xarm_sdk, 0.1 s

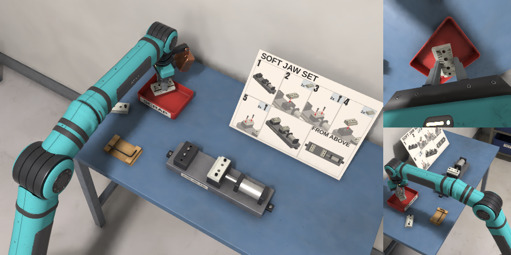R 909 49 81, 0 0 -100, 52 86 0, 31. Camera 124 -525 1240, 49 27 -83, 55 -83 5
arm.set_servo_cartesian([909.4, 48.8, 81.2, 180.0, 0.3, 148.8])
arm.set_gripper_position(241)

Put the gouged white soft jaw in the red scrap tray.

arm.set_servo_cartesian([910.5, 45.4, 72.8, 180.0, 0.3, 148.8])
arm.set_gripper_position(3)
